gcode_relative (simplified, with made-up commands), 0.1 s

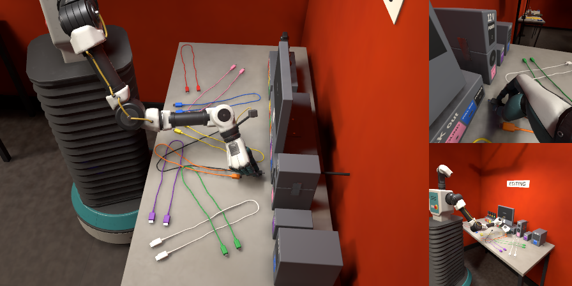R 480 -589 36, 52 -19 -83, -34 -94 0, 4, tips 16 33 124, 16 59 125, 7 45 63, -10 43 57, -22 42 51. Base. Camera 114 -1363 1089, 19 65 -73, 96 -27 0

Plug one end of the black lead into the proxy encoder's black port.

G91 G1 X1.4 Y-0.4 Z0.5 A0.0 B0.0 C-0.5 S0.0
